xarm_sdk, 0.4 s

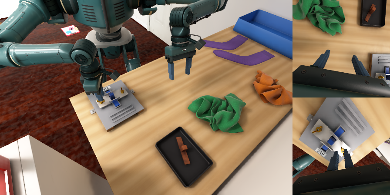R 429 -89 75, 1 -1 -100, 97 -24 1, 17. L 446 249 132, 34 5 -94, 16 -99 1, 70. Base. Camera 817 -14 539, -57 18 -80, 27 96 2
right.set_servo_cartesian([429.5, -89.1, 75.2, 179.3, 0.2, 76.3])
right.set_gripper_position(134)
left.set_servo_cartesian([445.8, 248.6, 131.7, 179.7, -19.9, 9.2])
left.set_gripper_position(541)
base.move(0.0, 0.0, 0.0)

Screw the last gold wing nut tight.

right.set_servo_cartesian([431.3, -96.1, 71.2, 179.4, 0.2, 76.3])
right.set_gripper_position(232)
left.set_servo_cartesian([445.6, 248.6, 131.7, 179.7, -19.9, 9.2])
base.move(-0.1, -0.1, 0.0)
